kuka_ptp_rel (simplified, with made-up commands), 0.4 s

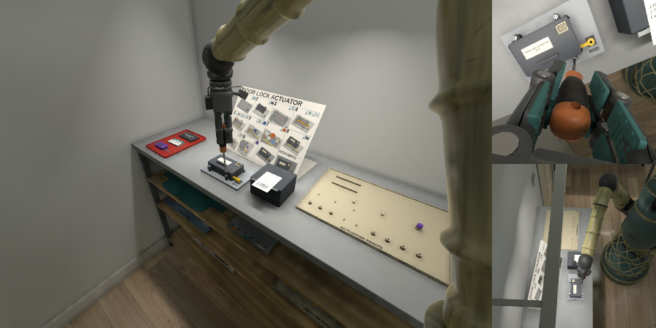R joints 151 4 24 91 -16 -64 117, 756 -52 195, 0 0 -100, -100 0 0, 31. Torso joints 482. Base. Camera 137 -16 490, 82 -14 -55, -17 -98 0

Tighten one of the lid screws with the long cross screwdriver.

PTP_REL {A1 -0.83, A2 2.11, A3 2.83, A4 -0.95, A5 -3.00, A6 -2.14, A7 -10.44}
GRIP(0.3)
